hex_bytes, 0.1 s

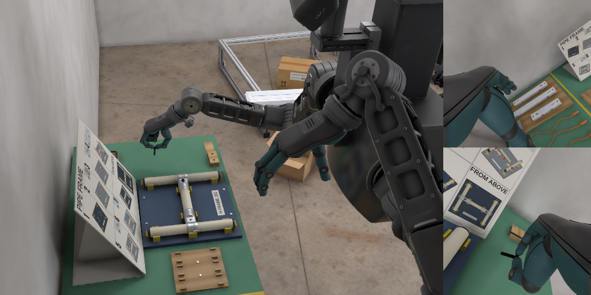R -204 1004 1408, -12 99 1, -99 -12 -6, 0, tips 18 35 106, 19 55 108, 7 44 68, -10 41 61. L 137 552 695, 0 100 0, 99 0 17, 96, tips 15 12 123, 21 -106 124, 4 -106 125, -13 -107 122. Base. Camera 1848, 1 58 82, 100 -2 0

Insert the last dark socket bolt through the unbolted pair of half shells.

9117AA7C57CA6FF743FEB800800800800800800800800800800800800800800800800800800000800800800800800800800800800800800800800800800
